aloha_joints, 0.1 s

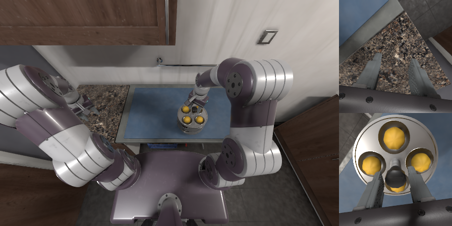R joints -6 6 26 105 0 43 44, 400 -150 1098, 1 0 -100, 61 79 1, 44. L joints 41 3 25 102 0 45 0, 333 427 1133, 6 5 -100, -67 74 0, 50. Torso joints 797. Base. Head 0 57. Camera 11 1 1659, 54 0 -84, 0 -100 0
[0.722, 0.045, 0.442, 1.780, 0.005, 0.791, 0.006, 0.53, -0.110, 0.097, 0.459, 1.830, 0.004, 0.746, 0.760, 0.47, 0.797, 0.000, 0.000, 0.000, 0.002, 1.002]

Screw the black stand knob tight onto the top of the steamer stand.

[0.722, 0.045, 0.442, 1.780, 0.005, 0.791, 0.006, 0.53, -0.113, 0.098, 0.458, 1.828, -0.004, 0.750, 0.281, 0.47, 0.797, 0.000, 0.000, 0.000, 0.005, 1.002]
